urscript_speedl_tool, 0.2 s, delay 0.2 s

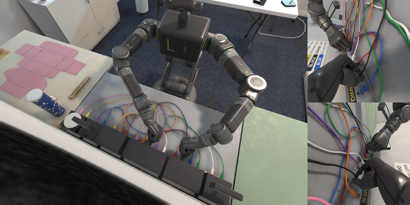R -32 751 185, -27 75 -60, 92 1 -40, 0, tips 20 35 125, 18 53 125, 6 44 68, -10 41 61, -21 40 55. L 129 752 114, -27 76 -59, 91 0 -42, 0, tips 18 -37 125, 17 -53 126, 6 -44 64, -9 -41 57, -21 -41 52. Base. Camera 789, -3 87 49, 100 3 0

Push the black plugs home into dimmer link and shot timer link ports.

speedl(in_tool([0.019, -0.001, -0.016, 0.00, 0.01, 0.00]), a=5) # right
rq_move(255) # right
set_thumb([0.000, 0.000, 0.000]) # right
set_index([0.000, 0.000, 0.000]) # right
set_middle([0.000, 0.000, 0.000]) # right
set_ring([0.000, 0.000, 0.000]) # right
set_little([0.000, 0.000, 0.000]) # right
speedl(in_tool([0.017, 0.001, -0.016, 0.00, 0.00, 0.00]), a=5) # left
rq_move(255) # left
set_thumb([0.000, 0.000, 0.000]) # left
set_index([0.000, 0.000, 0.000]) # left
set_middle([0.000, -0.005, -0.008]) # left
set_ring([0.000, 0.000, 0.000]) # left
set_little([-0.002, -0.006, -0.006]) # left
set_base([0.004, 0.000, 0.00])
